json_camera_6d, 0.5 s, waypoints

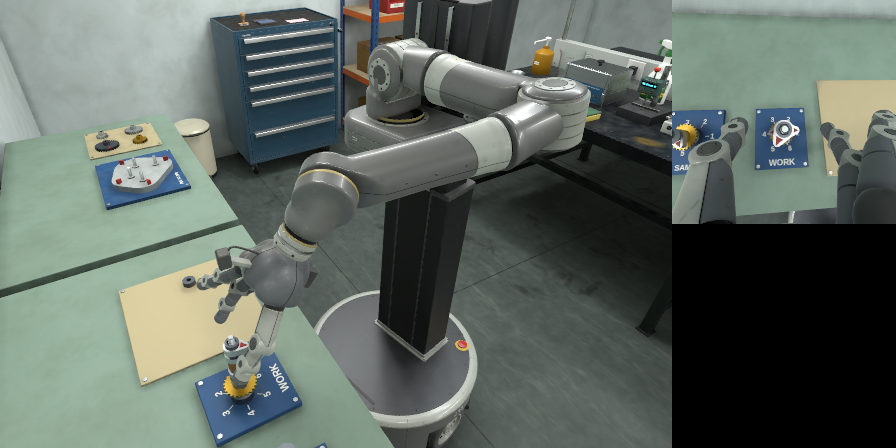R -156 176 701, -52 80 30, -42 -55 73, 104, tips 0 -64 184, 30 117 164, 0 64 185, -30 115 166. Base. Camera 1551, -1 -82 -58
{"arm": {"position": [-0.156, 0.176, 0.701], "rotation": [-0.745, -0.254, -0.617, -0.416, -0.545, 0.728], "gripper": 0.104, "thumb": [0.000, -0.064, 0.184], "index": [0.030, 0.117, 0.164], "middle": [0.000, 0.064, 0.185], "ring": [-0.030, 0.115, 0.166]}, "base": [0.000, 0.000, 0.000]}

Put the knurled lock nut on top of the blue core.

{"arm": {"position": [-0.155, 0.174, 0.702], "rotation": [-0.745, -0.254, -0.617, -0.416, -0.545, 0.728], "gripper": 0.152, "thumb": [0.000, -0.089, 0.176], "index": [0.030, 0.125, 0.157], "middle": [0.000, 0.086, 0.178], "ring": [-0.030, 0.125, 0.157]}, "base": [0.000, 0.000, 0.000]}
